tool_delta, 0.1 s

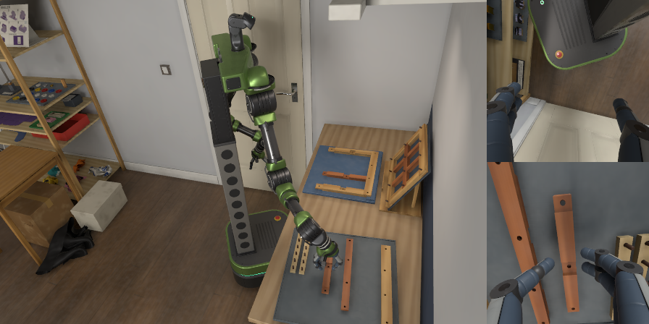R 187 1350 978, 0 100 0, -96 0 28, 37, tips 0 -28 145, 12 26 146, -12 27 147. L -81 1521 1928, 7 100 -2, -97 7 25, 126, tips 0 75 145, 12 -74 147, -12 -74 147. Base. Camera 2205, -8 60 80, 99 13 0

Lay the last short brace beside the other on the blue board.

R499499525500500500499t500500500i500500500m500500500 B500500500
